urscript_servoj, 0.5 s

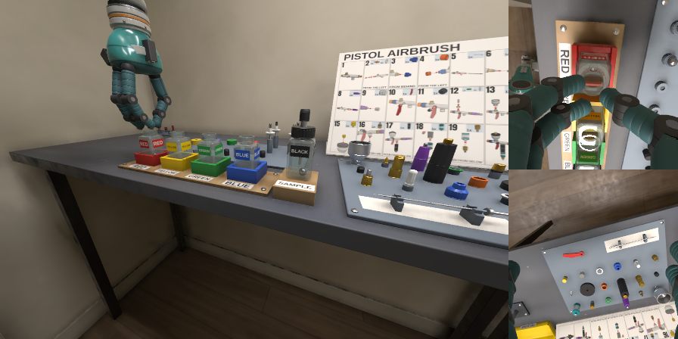R joints 147 71 -74 120 129 -98 -5, 352 -119 260, 0 0 -100, 0 100 0, 126, tips 0 -75 146, 12 74 147, -12 74 147. L joints 129 125 -97 127 -76 88 41, 346 433 95, -1 -1 -100, 98 22 -1, 9, tips 0 14 146, 12 -15 147, -12 -9 146. Torso joints 359. Base. Head 34 20. Camera 169 53 121, 77 53 -35, 56 -83 0
servoj([2.5659, 1.2324, -1.2921, 2.0912, 2.2498, -1.7086, -0.0798]) # right
rq_move(0) # right
set_thumb([0.000, -0.075, 0.146]) # right
set_index([0.012, 0.074, 0.147]) # right
set_middle([-0.012, 0.074, 0.147]) # right
servoj([2.2524, 2.1753, -1.6910, 2.2111, -1.3345, 1.5410, 0.7095]) # left
rq_move(236) # left
set_thumb([0.000, 0.014, 0.146]) # left
set_index([0.012, -0.015, 0.147]) # left
set_middle([-0.012, -0.009, 0.146]) # left
set_torso([0.359])
set_base([0.000, 0.000, 0.0000])
set_head([0.5993, 0.3530])

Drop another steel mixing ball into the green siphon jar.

servoj([2.5654, 1.2320, -1.2925, 2.0901, 2.2492, -1.7087, -0.0806]) # right
servoj([2.2082, 2.0320, -1.6912, 2.0116, -1.3301, 1.5051, 0.6405]) # left
rq_move(190) # left
set_thumb([0.000, 0.025, 0.146]) # left
set_index([0.012, -0.024, 0.146]) # left
set_middle([-0.012, -0.024, 0.147]) # left
set_base([0.000, 0.000, 0.0003])
